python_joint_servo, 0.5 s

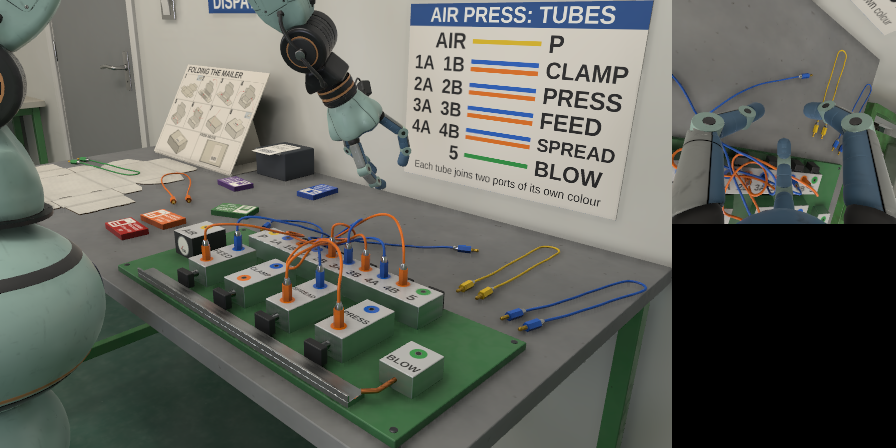R joints 32 25 115 47 3 31, 477 -306 154, 45 -29 -85, -34 -93 14, 52, tips 0 -34 146, 29 17 146, -29 17 146. Torso joints 292. Base. Camera -382 -778 406, 78 52 -34, 55 -83 0
arm.servo_j([0.554, 0.432, 2.007, 0.819, 0.058, 0.539])
arm.gripper.move(0.052)
arm.move_thumb(0.000, -0.034, 0.146)
arm.move_index(0.029, 0.017, 0.146)
arm.move_middle(-0.029, 0.017, 0.146)
torso.move(0.292)
base.move(0.000, 0.000, 0.000)

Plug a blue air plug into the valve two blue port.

arm.servo_j([0.579, 0.397, 2.024, 0.705, 0.164, 0.274])
arm.move_thumb(0.000, -0.033, 0.146)
